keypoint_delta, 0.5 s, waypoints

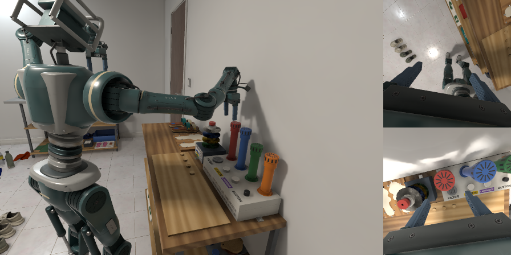R 210 255 964, 11 99 3, 29 0 -96, 80. L -524 79 1142, 0 100 0, 90 0 -44, 110. Base. Camera 583, 2 32 95, 100 -5 0

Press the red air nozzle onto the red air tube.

R388492466519497505519497505 L500500500 B500500500
